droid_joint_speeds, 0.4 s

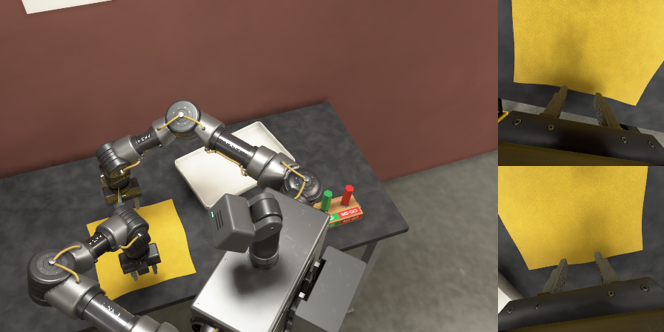R joints 100 8 -118 73 -68 18 14, 605 -127 71, 0 0 -100, 62 78 0, 50. L joints 98 4 -108 110 -71 2 155, 422 32 58, -1 0 -100, -65 -76 0, 50. Torso joints 709. Base. Camera -138 459 1402, 28 -56 -78, -88 -47 2

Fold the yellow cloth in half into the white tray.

[-0.06, 0.01, -0.01, -0.04, 0.04, -0.05, 0.02, 0.55, -0.01, 0.00, -0.01, 0.00, 0.00, -0.01, 0.00, 0.55, 0.000, -0.001, 0.000, -0.002]
